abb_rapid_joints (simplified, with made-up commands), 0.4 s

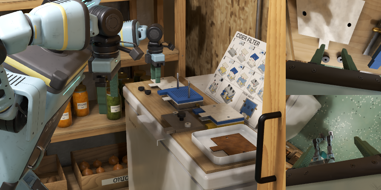R joints 18 136 42 118 -39 87 -131, 354 -247 302, 0 0 -100, 0 -100 0, 110. L joints 122 100 -90 98 90 -94 26, 343 624 66, -1 -1 -100, 47 -88 0, 46. Torso joints 379. Base. Camera 648 -1357 748, -17 92 -35, 98 17 -3
T_ROB_R: MoveAbsJ [18.4,136.2,42.1,118.4,-39.1,86.6,-130.9], v10, fine, tool0;
T_ROB_R: g_MoveTo 110.0;
T_ROB_L: MoveAbsJ [122.0,100.2,-89.9,98.3,90.3,-93.7,26.3], v10, fine, tool0;
T_ROB_L: g_MoveTo 45.7;
Set_torso [378.5];
Set_base [0.0,0.0,0.0];

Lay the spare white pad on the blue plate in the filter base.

T_ROB_L: MoveAbsJ [121.0,101.6,-89.7,95.0,89.9,-92.9,21.7], v80, fine, tool0;
Set_base [0.0,0.1,0.0];
